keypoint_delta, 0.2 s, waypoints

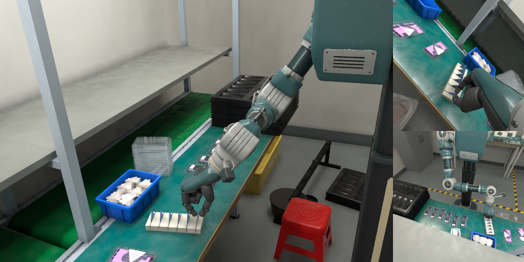R -28 552 702, 0 100 0, -99 0 16, 0, tips 16 37 123, 16 56 124, 7 44 73, -10 40 65, -21 39 59. Base. Camera 598, -2 42 91, 100 6 0

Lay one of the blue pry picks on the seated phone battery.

R500501500t501509497i502490497m500500497r500500497l500500497
